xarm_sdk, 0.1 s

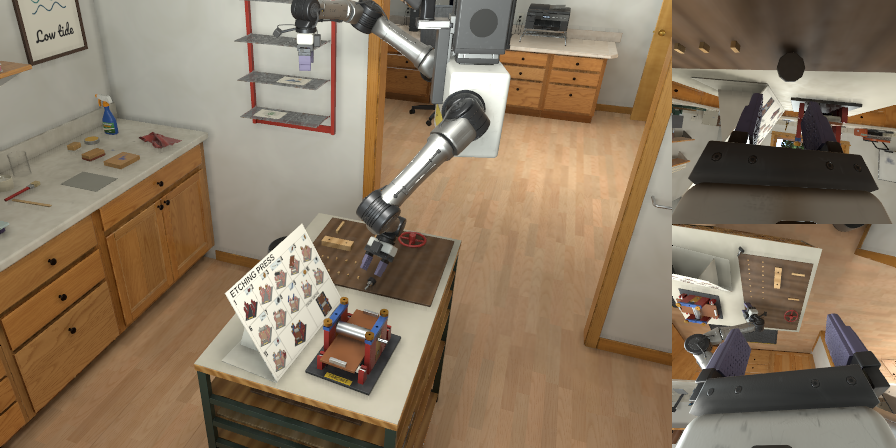R 544 -87 699, 0 0 -100, 0 -100 0, 94. L 298 229 79, 40 52 -75, -80 60 0, 49. Base. Camera 345 1841 1195, 4 -86 -50, -100 -5 1
right.set_servo_cartesian([544.2, -86.6, 699.4, -180.0, 0.0, 0.0])
right.set_gripper_position(850)
left.set_servo_cartesian([298.0, 228.8, 79.3, -179.8, 41.2, -126.9])
left.set_gripper_position(446)
base.move(0.0, 0.0, 0.0)

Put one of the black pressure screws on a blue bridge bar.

right.set_servo_cartesian([544.2, -86.6, 699.2, -180.0, 0.0, 0.0])
left.set_servo_cartesian([297.6, 229.7, 65.4, -179.3, 40.9, -126.1])
base.move(0.1, 0.1, 0.0)
